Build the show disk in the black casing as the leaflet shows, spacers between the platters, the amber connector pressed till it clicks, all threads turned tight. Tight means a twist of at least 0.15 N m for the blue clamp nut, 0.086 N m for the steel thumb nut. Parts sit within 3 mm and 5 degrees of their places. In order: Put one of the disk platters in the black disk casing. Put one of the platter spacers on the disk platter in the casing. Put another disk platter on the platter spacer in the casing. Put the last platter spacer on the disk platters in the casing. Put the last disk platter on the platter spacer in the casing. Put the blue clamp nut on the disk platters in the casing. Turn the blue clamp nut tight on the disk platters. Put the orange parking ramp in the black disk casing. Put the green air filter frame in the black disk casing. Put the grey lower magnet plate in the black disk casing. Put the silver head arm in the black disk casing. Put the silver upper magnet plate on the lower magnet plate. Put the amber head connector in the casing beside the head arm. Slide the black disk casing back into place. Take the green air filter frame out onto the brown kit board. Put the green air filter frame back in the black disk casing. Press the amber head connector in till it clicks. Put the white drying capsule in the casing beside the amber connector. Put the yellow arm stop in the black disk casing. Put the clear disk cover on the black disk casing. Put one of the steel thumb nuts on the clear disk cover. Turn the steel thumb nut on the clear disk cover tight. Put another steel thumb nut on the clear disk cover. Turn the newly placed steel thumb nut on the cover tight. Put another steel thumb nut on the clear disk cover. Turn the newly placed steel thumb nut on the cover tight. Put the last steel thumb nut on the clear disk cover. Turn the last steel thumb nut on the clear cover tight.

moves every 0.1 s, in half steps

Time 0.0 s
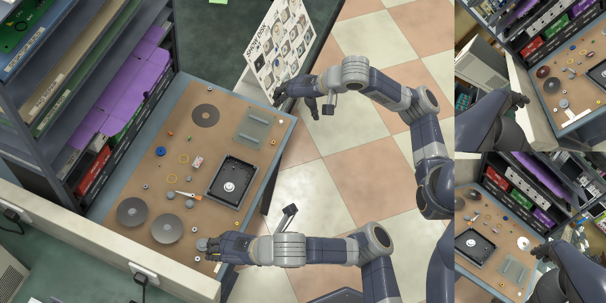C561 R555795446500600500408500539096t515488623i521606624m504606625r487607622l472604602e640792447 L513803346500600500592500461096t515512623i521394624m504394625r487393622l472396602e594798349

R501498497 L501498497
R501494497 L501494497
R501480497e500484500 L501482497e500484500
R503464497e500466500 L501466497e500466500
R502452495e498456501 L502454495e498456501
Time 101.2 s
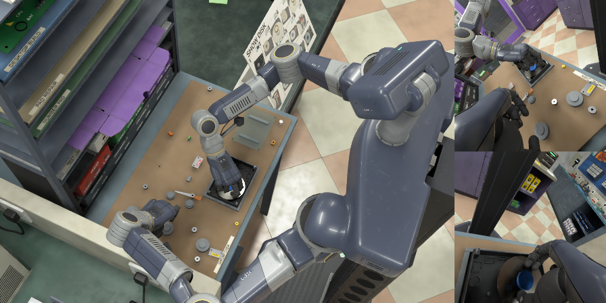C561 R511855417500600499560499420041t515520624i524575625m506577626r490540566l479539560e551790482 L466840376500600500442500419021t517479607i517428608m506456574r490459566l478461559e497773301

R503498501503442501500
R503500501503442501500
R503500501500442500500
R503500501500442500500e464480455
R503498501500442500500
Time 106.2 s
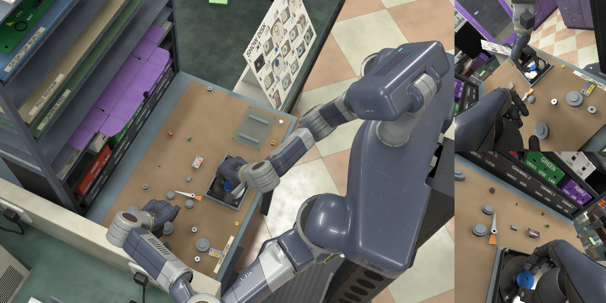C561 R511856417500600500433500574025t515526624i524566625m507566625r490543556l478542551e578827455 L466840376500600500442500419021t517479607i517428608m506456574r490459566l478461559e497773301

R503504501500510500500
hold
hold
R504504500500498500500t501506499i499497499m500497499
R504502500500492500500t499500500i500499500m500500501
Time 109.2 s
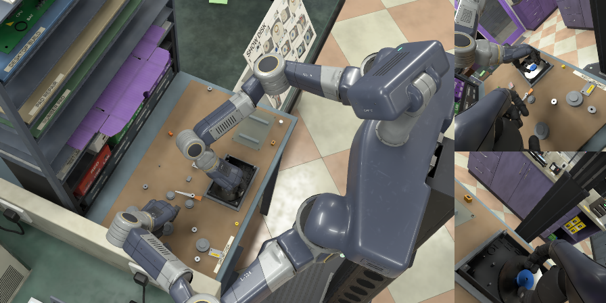C561 R511857417500600500596500474028t516527624i524570625m506569625r490541562l478539556e540785469 L466840376500600500442500419021t517479607i517428608m506456574r490459566l478461559e497773301

R503502503500460500500t500511498i499494499
R504500500500476500500m500497499r500500497l501501498
R506500499500488500500r500500497l500500498
R506502499500494500500t499509498m500496500l500500498
Rr499501498l500501498
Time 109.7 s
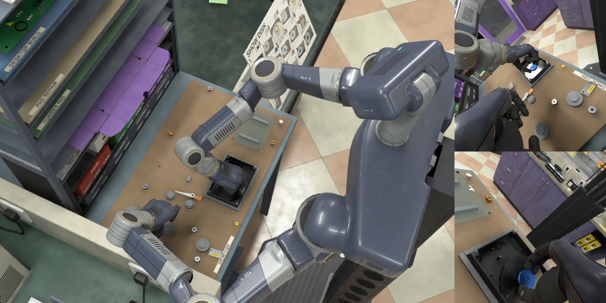C561 R511857417500600500600500490025t517528624i523568625m506568625r490541558l479540553e538784464 L466840376500600500442500419021t517479607i517428608m506456574r490459566l478461559e497773301

R504504500500502500500
R504504500500506500500
R504504500500514500500m500497499r500501499l500501499
R504504500500526500500
R506504499500552500500e520512533
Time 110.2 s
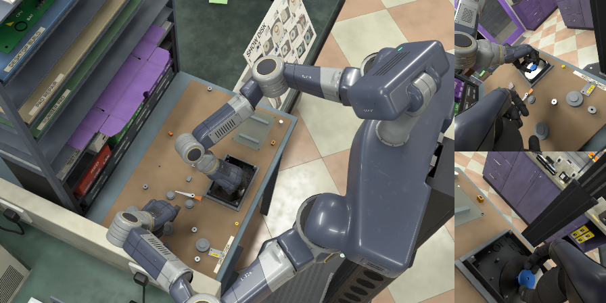C561 R511857417500600500598500480025t515528624i523568625m506568625r490542556l478542551e539785466 L466840376500600500442500419021t517479607i517428608m506456574r490459566l478461559e497773301

R505506497500584500500
R504506498498602501500e560530573
R504506500498608501500
R504506498498608501500e581534571
R501506497498604501500
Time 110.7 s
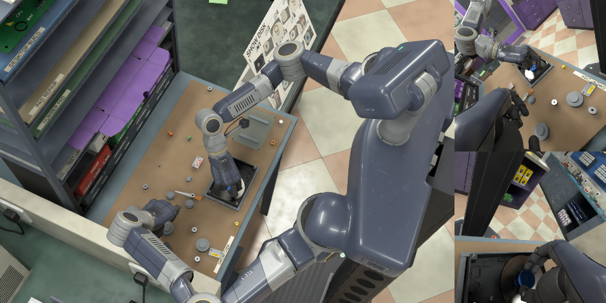C561 R511857418499600501537501407025t515528624i523567625m506569625r490543556l478542551e555792485 L466840376500600500442500419021t517479607i517428608m506456574r490459566l478461559e497773301

R502506499497598499500
R502506499497592499500e573520539
R499506498500586500500t503509498i500498500m500496499
R500506500500582500500
R500506500498578501500
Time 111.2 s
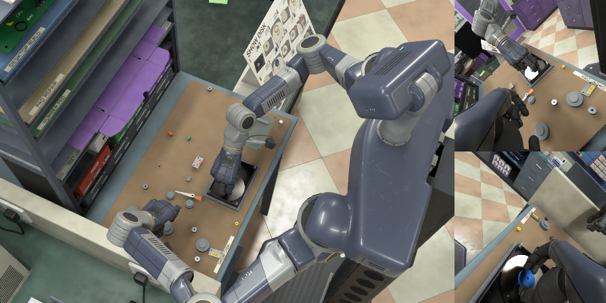C561 R511857417500600501458501409025t516528624i524567625m507569625r490543556l478542551e573796495 L466840376500600500442500419021t517479607i517428608m506456574r490459566l478461559e497773301

R500506500498574501500
R502506499500574500500
R502506499500574500500
R500506500501578502500t501511498i499497500m499495499
R500506500501586502500
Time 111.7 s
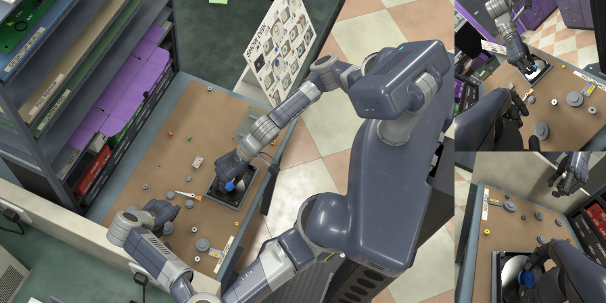C561 R511857417500600500413500450025t516528624i524567625m506569625r490543556l478542551e586810489 L466840376500600500442500419021t517479607i517428608m506456574r490459566l478461559e497773301

R499506503500592500500
R499506503500594500500
R497504503501596502500e502558395
R500506504501596502500e476536410
R502506504500594500500t503511497e448514436
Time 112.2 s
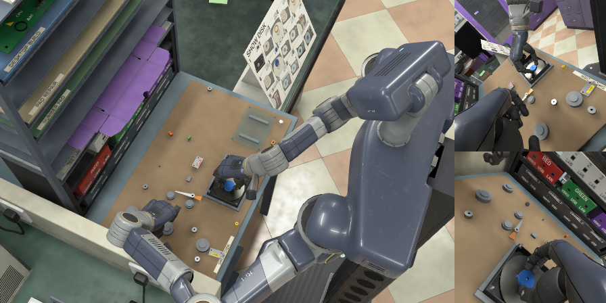C561 R511857417500600499409500542024t516528624i523567625m506568625r490543556l478542551e589827463 L466840376500600500442500419021t517479607i517428608m506456574r490459566l478461559e497773301

R502506504500590500500
R502506504502578499500
R502506504502546499500
hold
hold
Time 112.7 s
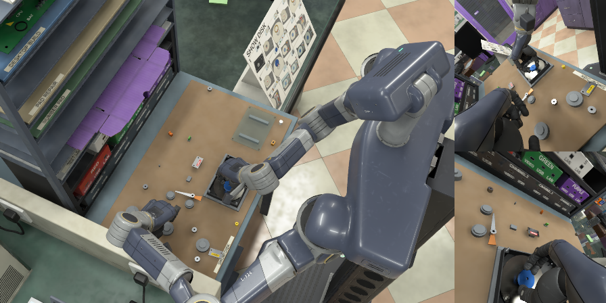C561 R511857417500600500436500577024t517528624i523567625m506568625r490543556l478542551e577827454 L466840376500600500442500419021t517479607i517428608m506456574r490459566l478461559e497773301

hold
R503504503500502500500
hold
R503504503500500500500t500505499i500498499m500498499
R503502503500496500500t499500500i500499500m500499500
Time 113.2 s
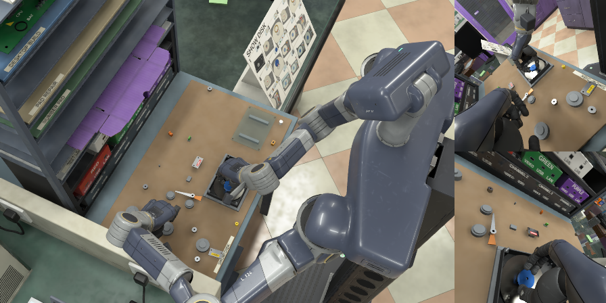C561 R511857417500600501435500576025t518528624i523568625m506568625r490543556l478542551e577827454 L466840376500600500442500419021t517479607i517428608m506456574r490459566l478461559e497773301

R504502505498488501500t500498500i500502500m500502500e510500513
R503502503498476501500t500497500i500503500m500503500
R503502503500456500500t499496500i500505500m500504500
R503502503500434500500t498493500i500507500m500506500r500499502l500499501
R503502503500420500500t497492500i500507500r500499504l501498505
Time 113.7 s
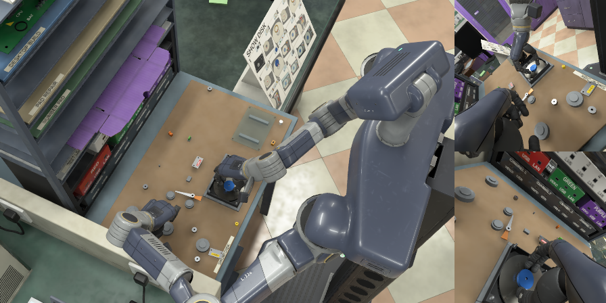C561 R511857417500600500410500543035t518522624i523573625m506573625r490542557l478542552e586828459 L466840376500600500442500419021t517479607i517428608m506456574r490459566l478461559e497773301

R503502501500412500500t496493500i500506500l500499503
R502502499498410501500t496494500i501505500r500499506l501498506
R502502499498406501500
R503502501498406501500t497497500r500499505
R503502503497414499500t500502500l500500502
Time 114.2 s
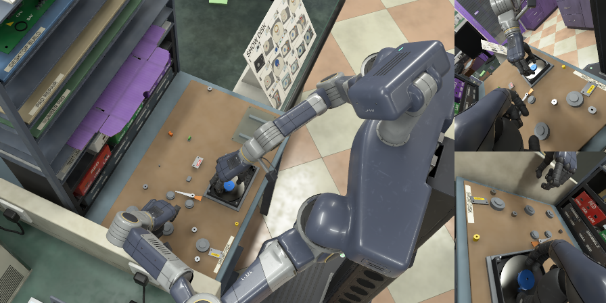C561 R511857417500600501409500459045t514517624i524578625m506575625r490540565l479539558e591819480 L466840376500600500442500419021t517479607i517428608m506456574r490459566l478461559e497773301

R503502503499422498500t501507500i500497501m500498500r500500501l500500501
R503502501500426500500t502512499i499495500m500496499r500500497l500500498
R503502501498428501500t501512498i499493499m500495499l501500497
R503502501497430499500i499494499r500500497
R501502502499428498500t500503500m500498500r500500497l501501498
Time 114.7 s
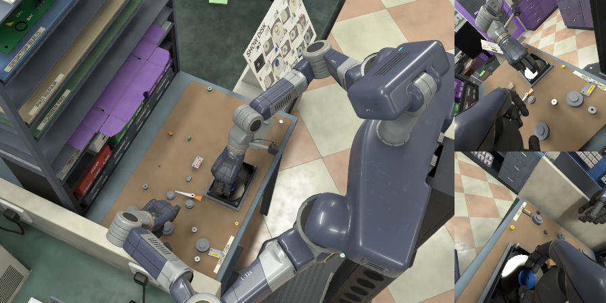C561 R511857418500600501456501410029t516527623i523573624m506571624r490540562l479539556e578801494 L466840376500600500442500419021t517479607i517428608m506456574r490459566l478461559e497773301

R500500500500424500500t499497501i501501501m501501501l500500498
R502500499498420501500t499494501i501502501m501502501r500501498l500501499
R502502499497414499500r500501501l500500501
R502502499499408498500t499494501m500503501r500500503l500500502
R502502499500402500500
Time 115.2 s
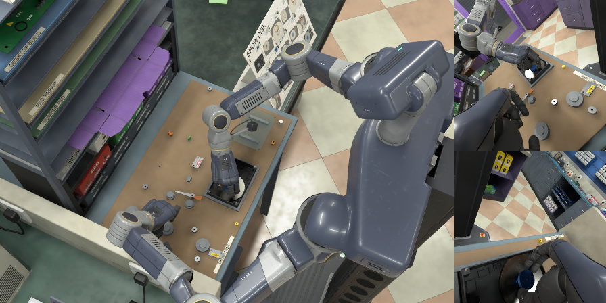C561 R511857417500600500535500406035t515522624i524573625m507572625r490541562l479540556e561795488 L466840376500600500442500419021t517479607i517428608m506456574r490459566l478461559e497773301

R502502499500398500500m500502500r500500503l500500502e411466435
R504502498502394499500
R502502499502396499500t500504500i500499500m500497500e421458420
R503502501500412500500t500509499i500497500m500494500r500500499
R503502501500432500500t501513498i499495500m500493499r500500497l500500498
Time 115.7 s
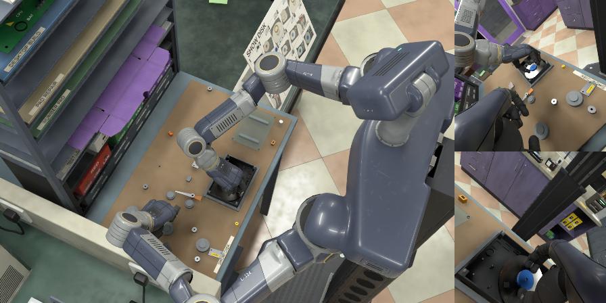C561 R511856417500600500593500463033t515524624i524573625m506571625r490541564l479540558e541786470 L466840376500600500442500419021t517479607i517428608m506456574r490459566l478461559e497773301

R503502501500452500500t501511497i499494499m500495498e475484461
R504502500500470500500t500510498i500494499m500496499r500500497l501501498
R504502500500484500500r500500497l501501498
R504500500500492500500i500498500m500496499l501501498
R504502500r500500497l500500498
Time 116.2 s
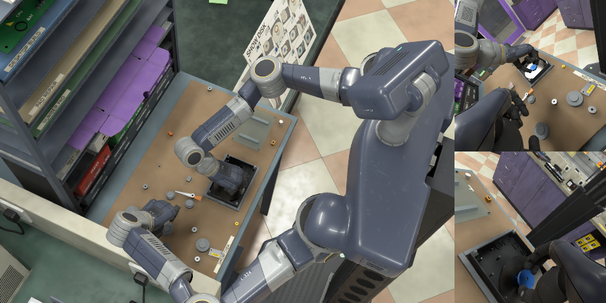C561 R511857417500600500599500490025t517528624i523568625m507568625r491541560l479541554e537783464 L466840376500600500442500419021t517479607i517428608m506456574r490459566l478461559e497773301

Rl500500498
R504504500500504500500t498509498r499501498l500500498
R504504500500510500500
R504504500500522500500
R506504499500540500500r500501499l500501499
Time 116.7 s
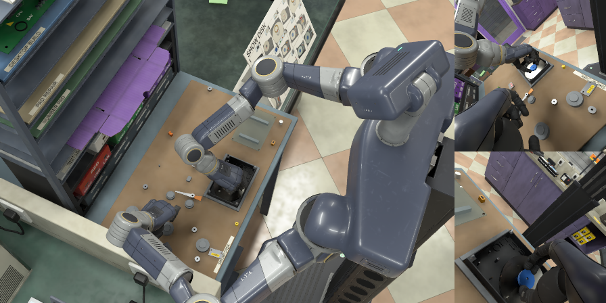C561 R511857417500600500598500478025t515528624i523568625m507568625r490542557l479541552e538784466 L466840376500600500442500419021t517479607i517428608m506456574r490459566l478461559e497773301

R506506499500570500500e533520548
R504506500500596500500
R504506500498608501500e569532578
R504506498498608501500
R504506498498604501500t502509498m499494499r500501499e583532565
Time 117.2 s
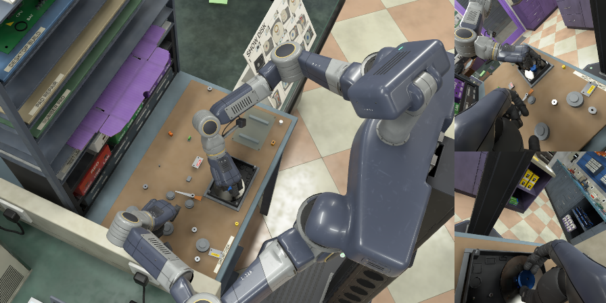C561 R511857418500600501544501410025t513528624i523568625m507569625r490542557l478542551e553791483 L466840376500600500442500419021t517479607i517428608m506456574r490459566l478461559e497773301

R502506499498600501500
R502506499498594501500
R500506500498590501500e567514535
R500506500500584500500
R501506502500580500500
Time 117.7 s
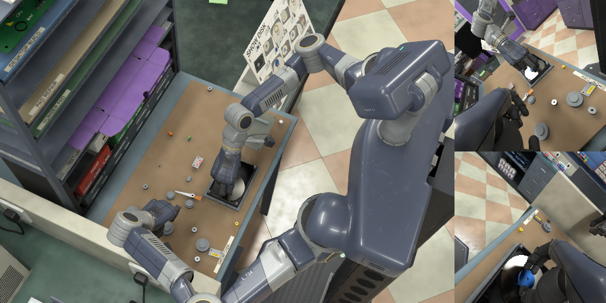C561 R511857417500600501463501407025t515528624i523568625m506568625r490543556l478542551e572795495 L466840376500600500442500419021t517479607i517428608m506456574r490459566l478461559e497773301

R503506501498576501500
R503506501498572501500
R503506501500572500500
R501506502500576500500t502509498
R501506502500584500500
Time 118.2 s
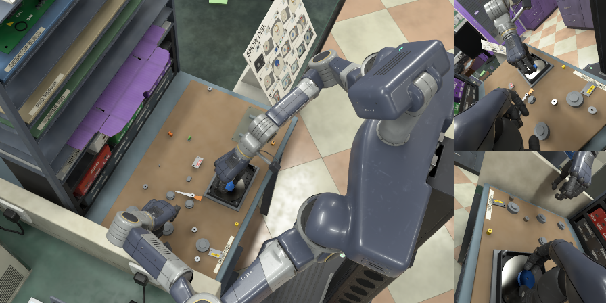C561 R511857417500600500412500452025t515528624i523568625m506568625r490543556l478542551e584808491 L466840376500600500442500419021t517479607i517428608m506456574r490459566l478461559e497773301

R501506502500590500500
R501506502500594500500
R499504503500596500500e507564396
R499504503500596500500
R502506504500594500500e460522424
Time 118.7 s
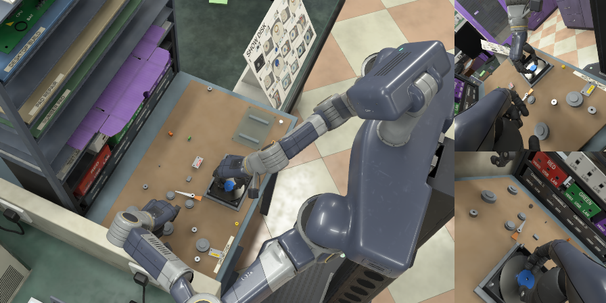C561 R511857417500600499407500536025t516528624i523568625m506568625r490543556l478542551e589827465 L466840376500600500442500419021t517479607i517428608m506456574r490459566l478461559e497773301

R503506503500592500500e434502447
R502506504502588499500
R503504503500558500500
R503504503501524502500
hold
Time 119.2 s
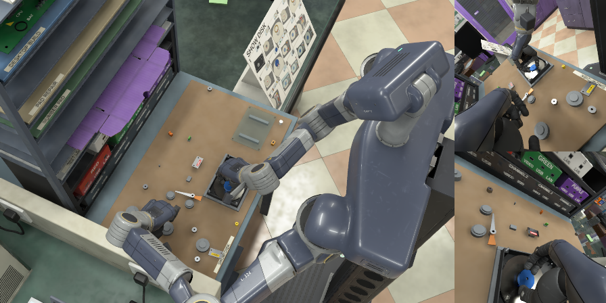C561 R511857417499600500436499577025t516528624i523568625m506568625r490543556l478542551e577827455 L466840376500600500442500419021t517479607i517428608m506456574r490459566l478461559e497773301

R503504503500502500500
Rt500507499m500496499
R502502504500498500500t500503500i500499500m500498500
R502502504500494500500t500499500i500501500m500501500
R502502504500482500500t500498500i500502500m500502500
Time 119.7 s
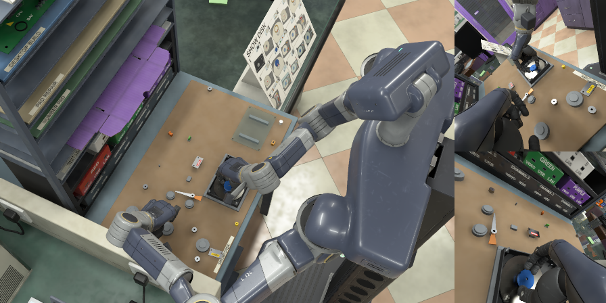C561 R511856417500600500433500574027t517527624i523569625m506568625r490543556l478542551e577827455 L466840376500600500442500419021t517479607i517428608m506456574r490459566l478461559e497773301

R503502503500468500500t499497500i500504500m500504500
R503502503500446500500t499496500i500505500m500505500
R503502503498426501500t498493500i500506500m500505500r500499502l500500502
R503502503498416501500t497492500i500506500m500505500r500498506l500499503e569500539
R502502499500410500500t497492500i501506500r500499504l501497504
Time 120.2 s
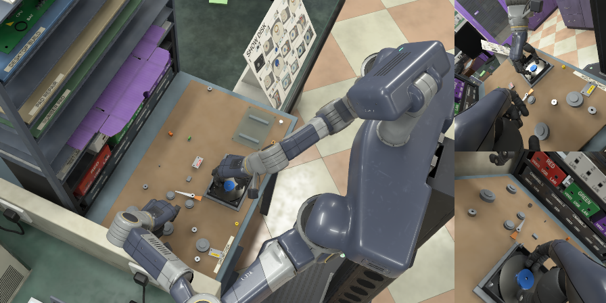C561 R511857417500600500404500529038t516521624i523575625m506574625r490542558l478541553e591828462 L466840376500600500442500419021t517479607i517428608m506456574r490459566l478461559e497773301

R500502500500406500500r500499503l501498505
R501502502498404501500i501503501m501502501r500498504l500500503
R503502503498410501500t499499501i500499501m501501501r500499505l500500504
R503502503497418499500t500504500m500499500
R503502501499424498500t501509499i499496499m500497499r500501500l501500500
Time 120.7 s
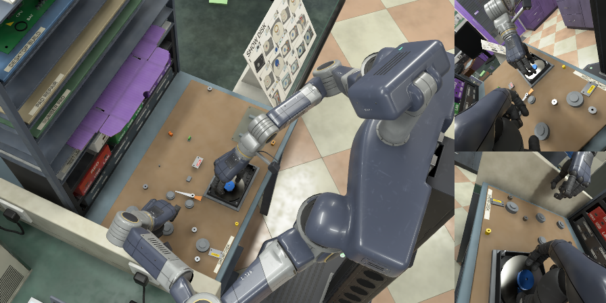C561 R511856417500600501420500441044t514518624i524578626m506575625r490540565l479539559e588813486 L466840376500600500442500419021t517479607i517428608m506456574r490459566l478461559e497773301

R503502501500430500500t501513498i499494499m500494499r500500497l501500497
R503502501497432499500t501511498i500494499m500495499
R503502501497430499500i500495500r500500497
R501502502500426500500t500503500r500500497l500500498
R500500500500422500500t500501500i500498500l500500498
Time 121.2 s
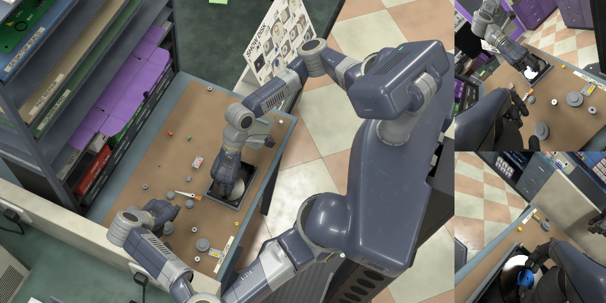C561 R511857418500600501475501403030t516527623i523574625m506570624r490540561l479540555e574798494 L466840376500600500442500419021t517479607i517428608m506456574r490459566l478461559e497773301

R502502499499416498500t499495501i501500500m500502501r500501498l500501498
R502502499499412498500r499501501l500500501
R502502499500406500500i500501500r499501503l500500503
R502502499500400500500t500495501m500503501r500500504e414470443
R503502501500396500500
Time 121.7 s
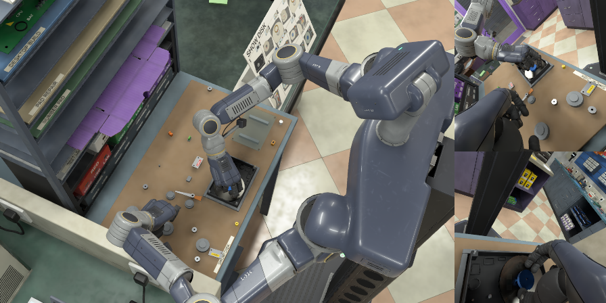C561 R511857417499600500559500419035t515523624i523574625m506572625r490541563l479540557e554793483 L466840376500600500442500419021t517479607i517428608m506456574r490459566l478461559e497773301

R503502501500392500500e416460422
R502502499500402500500t500504500i500498501m500498500r500500501l500500501
R502502499502420499500t500509499i500496500m500496499r500500499l500500499e450470435
R504502500502440499500t500512498i500494500m500494499r500500497l501500498
R503502503500460500500t500511498i500494499m500495499
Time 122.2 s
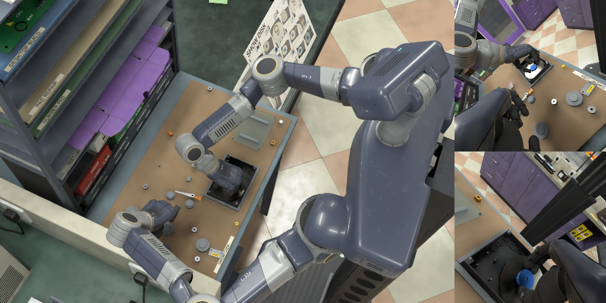C561 R511857417500600500598500481027t516527624i523570625m506568624r490540562l479540556e539784467 L466840376500600500442500419021t517479607i517428608m506456574r490459566l478461559e497773301

R503502501500476500500i500495499m500496499r500500497l501501498
R504500500500488500500t499510498m500496499r500500497l500500498
R504502500500494500500m500495499l500500498
Rr500501497l500500498
R504504500500502500500l500501498
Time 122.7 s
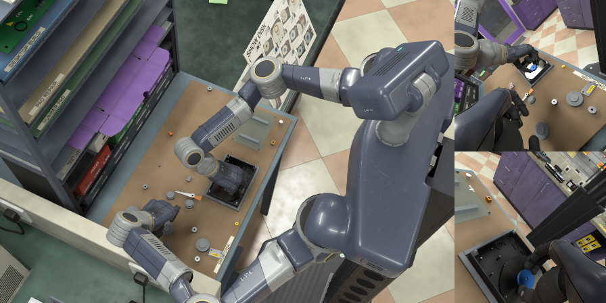C561 R511857417500600500599500490026t517527624i524569625m506568625r491541558l479540553e537784464 L466840376500600500442500419021t517479607i517428608m506456574r490459566l478461559e497773301

R504504500500506500500
R504504500500514500500r499501499l500501498
R504504500500526500500
R504504500500552500500e520510533
R504506500500584500500t501510498r500501499
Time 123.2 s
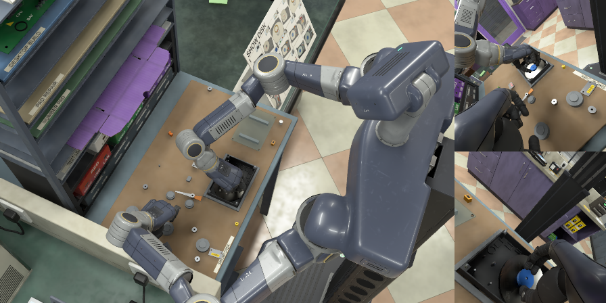C561 R511857417499600501592501460025t514528624i524568625m506567625r490542557l478541551e540785469 L466840376500600500442500419021t517479607i517428608m506456574r490459566l478461559e497773301

R505506502500602500500e561530575
R505506502498608501500t504510498i499497500m500496499r500501499
R505506502497606499500e581534571
R504506500497602499500
R504506500500598500500t506510498m500495499
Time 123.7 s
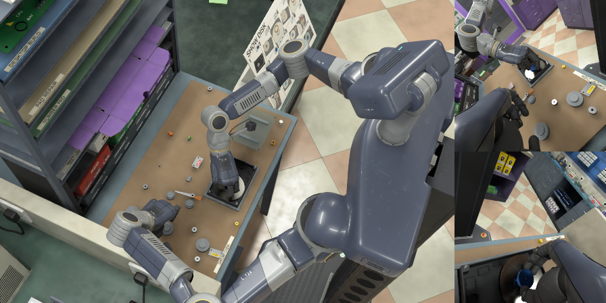C561 R511857417500600501519501402024t513528624i523568625m506567625r490543556l478541551e559793488 L466840376500600500442500419021t517479607i517428608m506456574r490459566l478461559e497773301

R504506500500592500500e574520541
R504506500497586499500
R504506500498582501500
R504506500500578500500
R505506497500572500500
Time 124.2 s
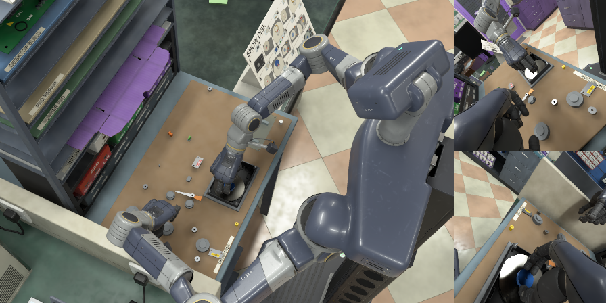C561 R511857418500600501451501413024t515528624i523568625m506566625r490543556l478541551e575797496 L466840376500600500442500419021t517479607i517428608m506456574r490459566l478461559e497773301

R505506497498572501500
R504506498498572501500
R503506497500576500500
R503506497500584500500
R501506497500590500500e533582410
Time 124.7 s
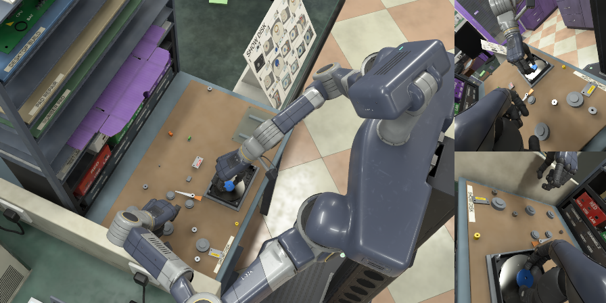C561 R511857418500600500404500473024t515528624i523568625m506566625r490543556l478541551e588815485 L466840376500600500442500419021t517479607i517428608m506456574r490459566l478461559e497773301

R499506498500594500500
R499504498500594500500t505510497e502558395
R499504498501590502500
R502506499501588502500e456516434
R502506499500590500500e430498453
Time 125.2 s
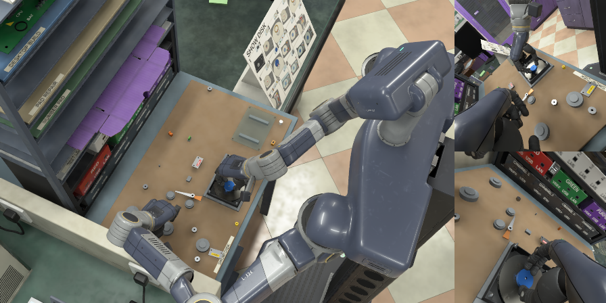C561 R511857417500600500416500554024t516527624i523568625m506565625r490543556l478541551e586827461 L466840376500600500442500419021t517479607i517428608m506456574r490459566l478461559e497773301

R500504500500584500500
R500504500501552502500
R500504500
hold
hold
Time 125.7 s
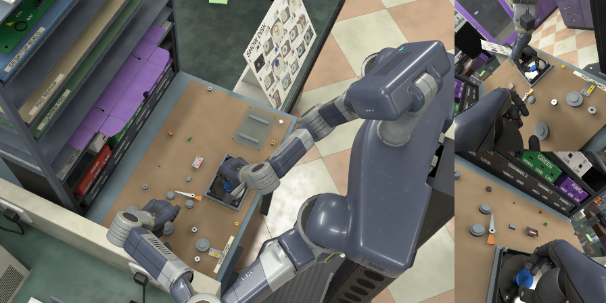C561 R511857417500600500436500577024t516528624i523568625m506566625r490543556l478541551e577826455 L466840376500600500442500419021t517479607i517428608m506456574r490459566l478461559e497773301

R500502500500498500500t503508499i500498500m500498499
R500500500500492500500t500502500i500499500m500499500
R500500500498480501500t499499500i500501500m500501500
R500502500498466501500t499498500i500502500m500502500e529504520
R502502499500444500500t500497500i500504500m500504500
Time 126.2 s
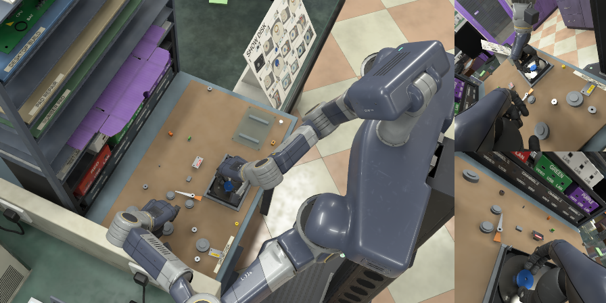C561 R511857417500600500421500562028t516525624i523569625m506568625r490543556l478541551e580827457 L466840376500600500442500419021t517479607i517428608m506456574r490459566l478461559e497773301

R504502500500424500500t500496500i500505500m500505500r500500501e588520505
R504502500498418501500t499493500i500507500m500507500r500499502l501498503e603524485
R502502499498420501500t498492500i501507500m500506500r500498506l500498505
R500500500501420502500t498493500i501506500m500505500r500499504l500499504
R501502502500412500500t498495500l500499506
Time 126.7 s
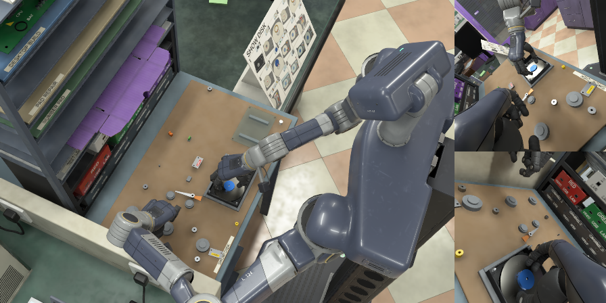C561 R511857417500600501400500498043t515518624i524577625m506575625r490541561l478539555e598829463 L466840376500600500442500418021t517479607i517428608m506456574r490459566l478461559e497773301

R501502502497408499500i501503501r500499505e472444612
R501502502498416501500t500503500i500500501m500499500
R503502503498424501500t501511499i500496500m500496499r500499502l501501500
R504502500499428498500t501518498i499492499m500493499r500500497l501501497
R503502501499430498500t501517497i499491499m500493499r500500497
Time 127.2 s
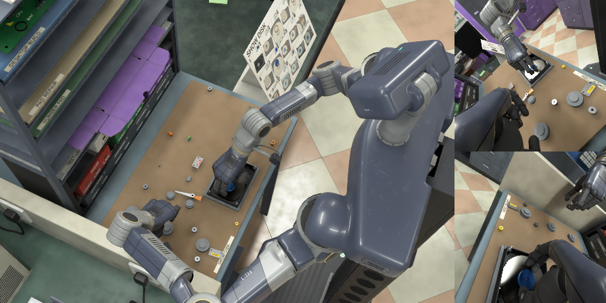C561 R511857417500600501435501424031t516527623i523575625m506571624r490540563l479540557e587813487 L466840376500600500442500419021t517479607i517428608m506456574r490459566l478461559e497773301

R501502502500430500500t500493501i500498500m500503501r500500499l501500500
R500502500500428500500t499489502r500500502l500499502
R500502500500424500500t498487502
R502502499499420498500t499491501i501502501r500500502l500500502
R503502501499414498500r500500502
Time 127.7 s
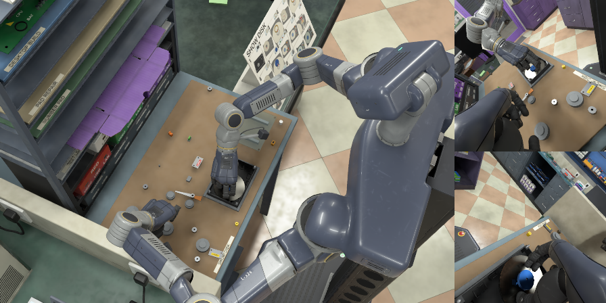C561 R511857417500600500502500400042t515517625i523574625m506575625r490540565l479539559e571802489 L466840376500600500442500419021t517479607i517428608m506456574r490459566l478461559e497773301

R503502501500408500500i501502501
R502502499500402500500i501502500e408462452
R504502498500396500500t500499500
R504502498502392499500i501503500e409454427
R504502500502398499500t500505500i500496500m500496500e420452427
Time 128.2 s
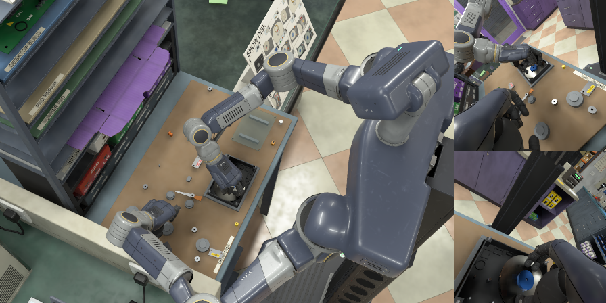C561 R511857417499600500583501444045t515515625i524575625m506575625r490540566l479539559e548792476 L466840376500600500442500419021t517479607i517428608m506456574r490459566l478461559e497773301

R503502501500414500500t500506500
R503502501500434500500m500496500
R503502501502456499500t500506500i500494500m500496501
R503502501502472499500t500506500i500495500m500496501
R503502501500484500500t500506500i500494500m500495500
